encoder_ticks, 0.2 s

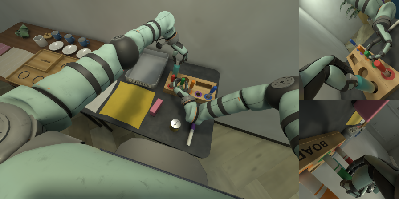R joints 80 23 -128 92 -10 -92 85, 522 -22 123, 99 -10 -4, 10 99 1, 20, tips 12 24 104, 17 56 105, 4 57 105. L joints 82 10 -58 13 134 -87 -56, 604 27 172, 0 0 -100, 2 100 0, 13, tips 13 -25 105, 17 -50 106, 4 -51 105. Torso joints 326. Base. Head 17 57. Camera 86 20 639, 47 16 -87, 29 -96 -2
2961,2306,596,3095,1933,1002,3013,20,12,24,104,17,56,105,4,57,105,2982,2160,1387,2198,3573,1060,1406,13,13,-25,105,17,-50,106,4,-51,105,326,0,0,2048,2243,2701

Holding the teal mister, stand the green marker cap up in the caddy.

2961,2306,596,3095,1933,1002,3013,27,12,20,104,17,59,105,4,59,105,2982,2160,1387,2199,3574,1060,1406,0,14,-44,98,16,-37,101,4,-46,103,326,0,0,2048,2244,2701
